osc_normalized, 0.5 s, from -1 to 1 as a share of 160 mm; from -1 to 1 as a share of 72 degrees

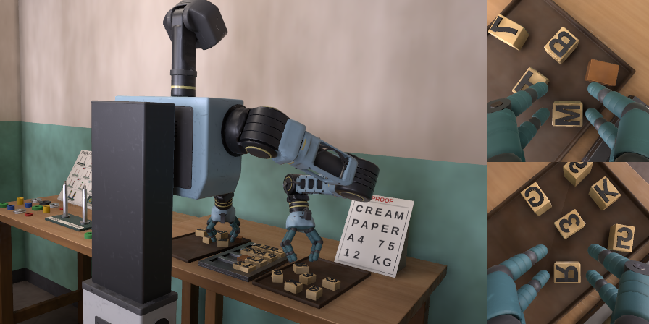R 383 -180 57, -27 -30 -91, -74 68 0, 47, tips 19 -32 131, 19 31 131, -19 31 131, -19 -32 131. L 437 170 38, 32 24 -91, 60 -80 0, 46, tips 19 31 131, 19 -31 131, -19 -31 131, -19 31 131. Base. Camera -718 -772 484, 79 60 -12, 60 -80 4

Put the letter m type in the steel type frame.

[0.000, 0.000, 0.000, 0.000, 0.000, 0.000, 0.16, 0.000, 0.000, 0.000, 0.000, 0.000, 0.000, 0.000, 0.000, 0.000, 0.000, 0.000, 0.000, 0.000, -0.001, -0.004, 0.000, 0.000, 0.000, 0.36, 0.000, -0.039, -0.003, 0.000, 0.044, -0.003, 0.000, 0.042, 0.000, 0.000, -0.045, -0.003, 0.000, 0.000, 0.000]
